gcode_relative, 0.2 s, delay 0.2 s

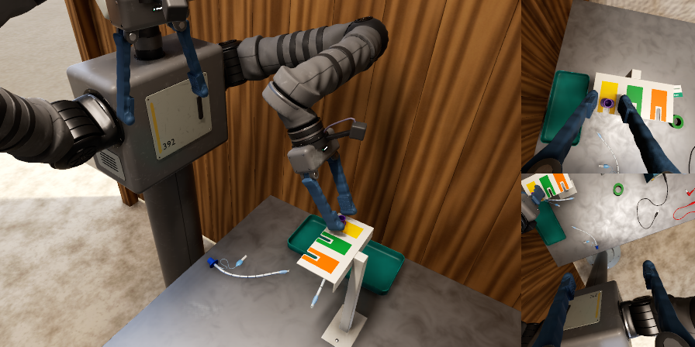R 290 -177 491, 0 0 -100, -14 -99 0, 117. L 528 7 254, 50 2 -86, 4 -100 0, 36. Camera 746 -508 759, -50 62 -60, 78 62 0

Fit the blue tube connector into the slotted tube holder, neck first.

T1 G91 G1 X0.7 Y10.5 Z-43.5 A0.2 B0.4 C0.1 S85.6
T2 G91 G1 X-19.3 Y16.1 Z19.5 A0.0 B-0.1 C1.5 S36.5
